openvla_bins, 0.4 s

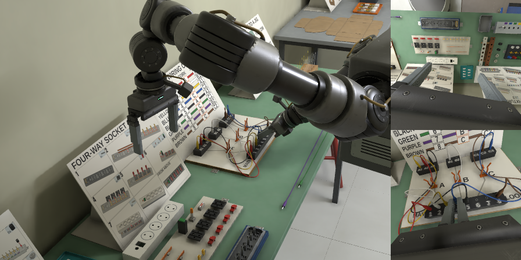R 246 17 1843, -65 42 63, 44 -46 77, 8. L -89 17 1139, 5 87 49, -62 41 -67, 110. Base. Camera 998, -5 -87 -49

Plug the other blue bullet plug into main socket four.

128 132 130 128 128 128 1 128 128 128 128 128 128 255 128 128 128
